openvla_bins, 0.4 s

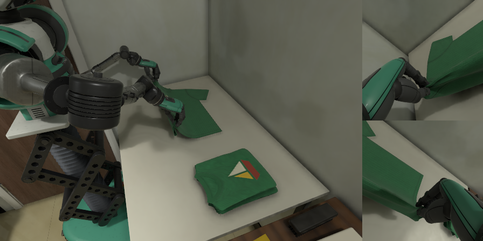R -24 1 852, 8 77 63, 97 -21 13, 0, tips 13 39 125, 22 51 126, 1 51 125, -12 47 122, -28 49 109. L -151 -240 1170, 22 74 64, -92 37 -11, 0, tips 16 -37 125, 21 -52 126, 8 -52 126, -12 -47 122, -28 -49 109. Base. Camera 1419, -8 -78 -62

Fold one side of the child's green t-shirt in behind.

120 140 134 128 129 129 0 128 128 128 128 128 128 128 128 128 128 128 128 128 128 128 119 139 132 129 130 126 0 128 128 128 128 128 128 128 128 128 128 128 128 128 128 128 128 128 128
